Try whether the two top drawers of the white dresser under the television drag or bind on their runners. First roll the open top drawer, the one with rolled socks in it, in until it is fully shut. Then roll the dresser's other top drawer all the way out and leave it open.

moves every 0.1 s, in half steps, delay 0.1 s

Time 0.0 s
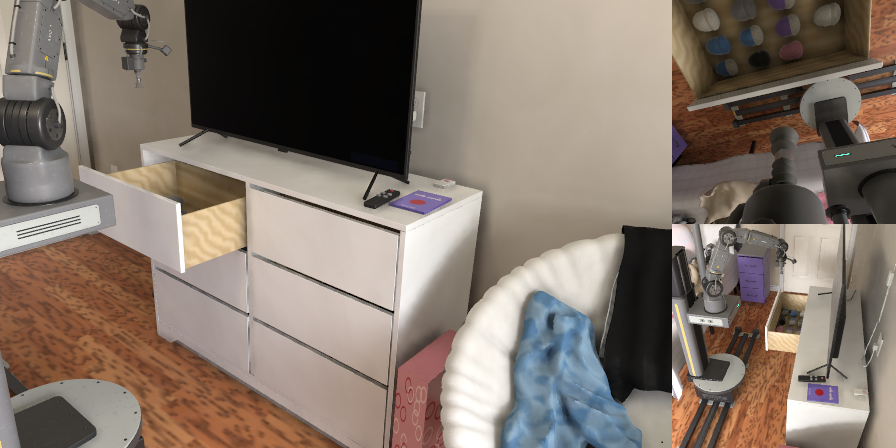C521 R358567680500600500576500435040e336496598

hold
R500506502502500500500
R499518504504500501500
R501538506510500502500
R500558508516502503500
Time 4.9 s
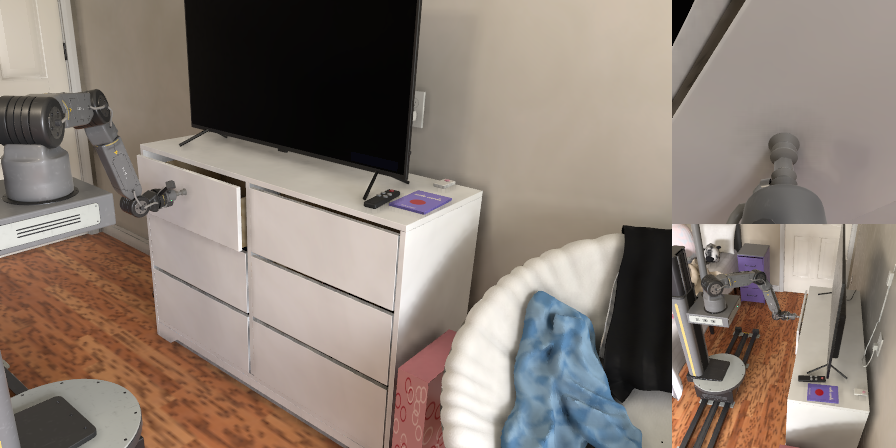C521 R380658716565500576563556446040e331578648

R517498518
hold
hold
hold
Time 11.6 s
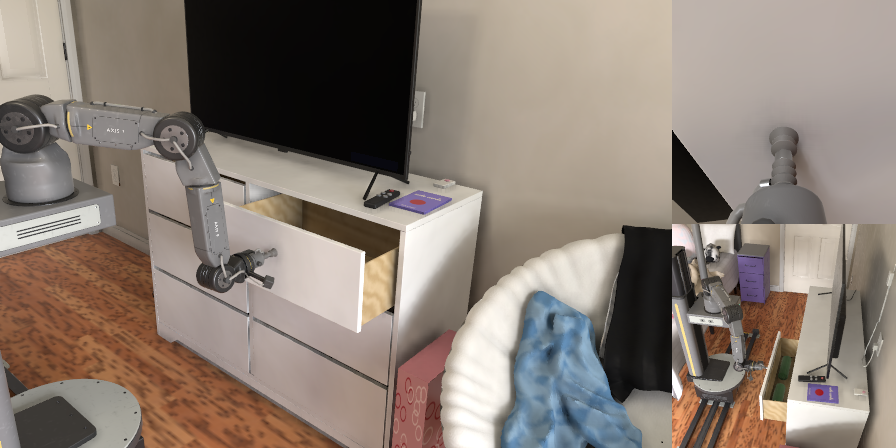C521 R464661596565500576501600500000e416576563

R432504418
R435504423
R445502433
R454502445e492500451
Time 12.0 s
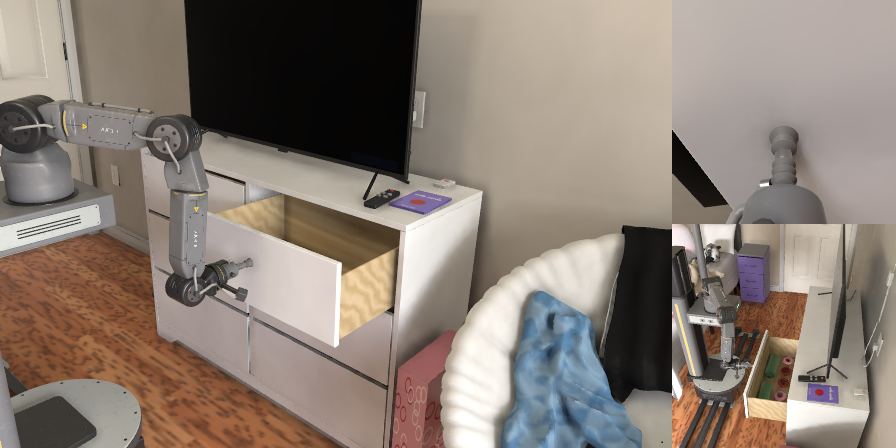C521 R450662579565500576501600500000e415575554

R469502461e490498449
R479502473e492500461
R489502485
hold
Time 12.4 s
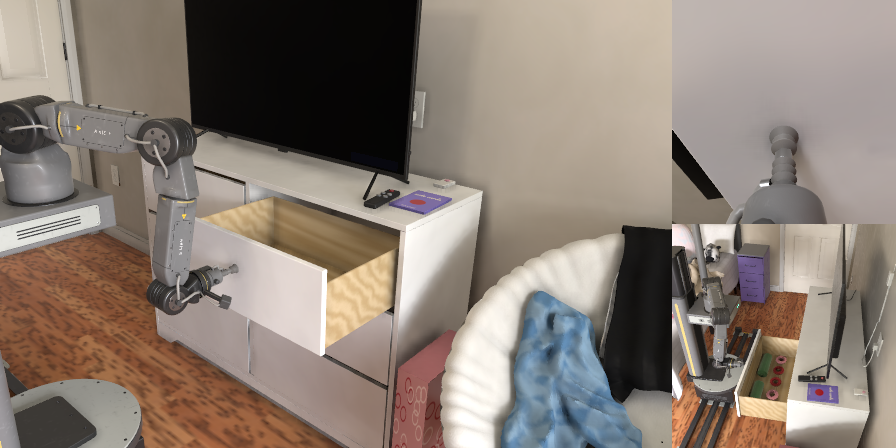C521 R443662571565500576501600500000e414575546

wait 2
R495502493
R492502490
R490502488e497502487
R490502488e494500478
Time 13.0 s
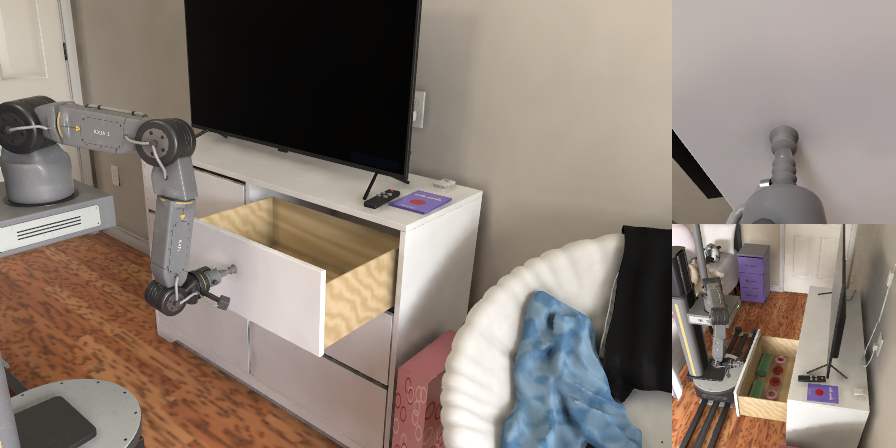C521 R442662571565500576501600500000e414575545

R490502488e492500472
R491502486e493500476
R500500500e501504504
R500500500
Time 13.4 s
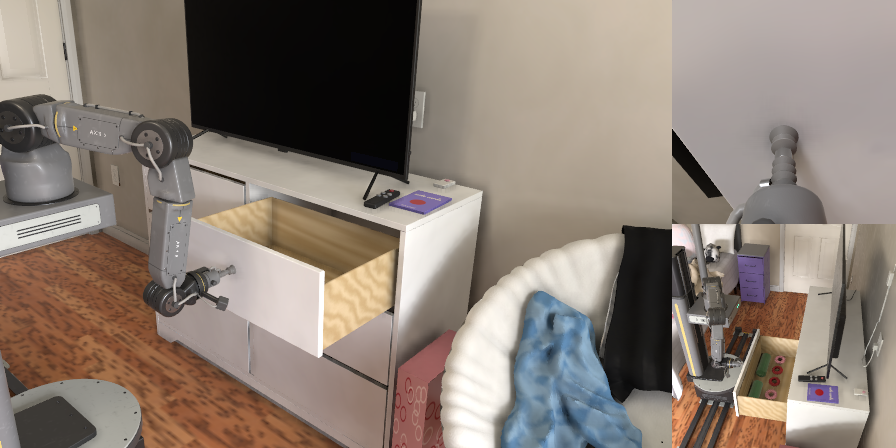C521 R442662570565499576501600500000e413575541

hold
hold
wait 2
R497502495500500500530
R492500490
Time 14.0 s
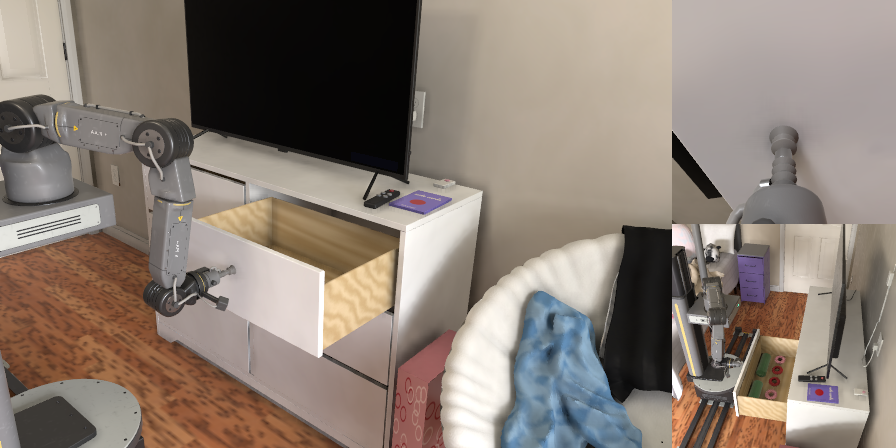C521 R442662570565500576501600500000e413575542

R481498475495500505500
R464492458490500508500
R459484454487500512500
R461478455485500513500
